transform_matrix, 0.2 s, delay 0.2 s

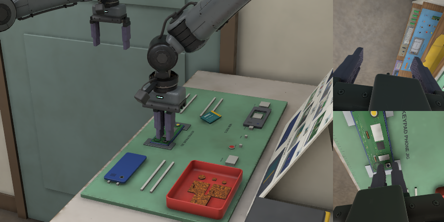R 113 -305 41, 0 0 -100, -3 -100 0, 15. L 463 17 126, 0 0 -100, 0 -100 0, 94. Base. Camera -965 -754 661, 83 34 -43, 37 -93 -2
right matrix: 1.000 -0.026 0.001 0.113 -0.026 -1.000 -0.002 -0.305 0.001 0.001 -1.000 0.041; gripper: 0.015
left matrix: 1.000 0.000 0.000 0.463 0.000 -1.000 0.000 0.017 0.000 0.000 -1.000 0.126; gripper: 0.094
base: 0.000 0.000 0.000

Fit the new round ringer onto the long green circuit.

right matrix: 0.999 -0.044 0.001 0.113 -0.044 -0.999 -0.002 -0.310 0.001 0.002 -1.000 0.047; gripper: 0.021
